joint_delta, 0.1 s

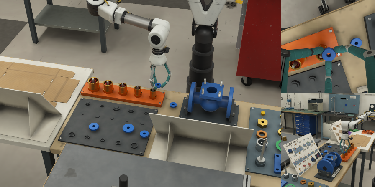R joints 79 58 -98 138 72 -83 42, 402 -180 90, 0 0 -100, 77 64 0, 24, tips 0 -17 198, 17 10 199, -15 10 199. Torso joints 386. Base. Camera 2029 156 1445, -74 -19 -65, -24 97 -2

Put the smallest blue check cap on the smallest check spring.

R508524506489515501464485t500523492i468479484m532481485 B500500500
